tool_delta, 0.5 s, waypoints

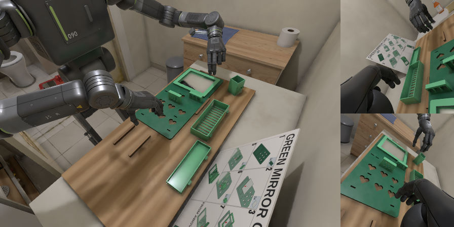R -113 447 395, 0 100 0, 73 0 69, 65, tips 15 7 124, 21 87 126, 4 87 125, -13 86 122, -27 88 110. L 161 440 643, 5 90 -43, 18 42 89, 63, tips 15 -8 124, 24 -86 126, 6 -86 125, -10 -40 66, -21 -39 60. Base. Camera 1440, -4 74 67, 100 6 0

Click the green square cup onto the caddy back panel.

R500500500500500500499t500500500i500500500m500500500r500500500l499502499 L427533505500465570501t500501500i500500500m500500500r500500500l500500500
